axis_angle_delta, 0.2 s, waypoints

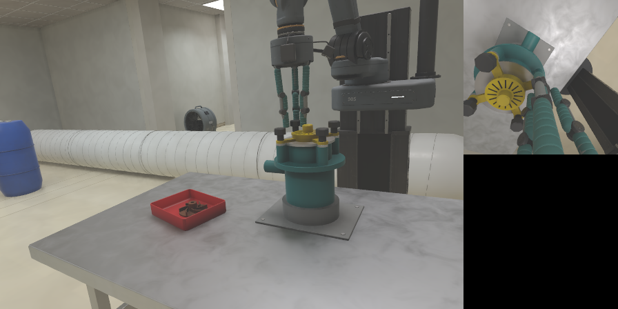R 473 -96 991, -1 0 -100, -28 -96 0, 33. Camera 1204 192 1104, -81 -54 -23, -54 84 -9

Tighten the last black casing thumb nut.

position: -0.1 0.1 -0.1; rotation: 0.01 -0.01 1.00 29.5
